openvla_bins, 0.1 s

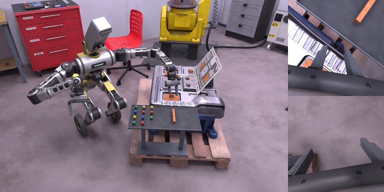R -413 112 1408, 4 99 14, -100 5 -7, 110. L 230 -9 1679, 14 97 22, -94 20 -28, 41. Base. Camera 1505, -1 -82 -57

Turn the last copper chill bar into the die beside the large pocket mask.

128 128 128 128 128 128 255 127 139 112 126 136 135 95 128 128 128
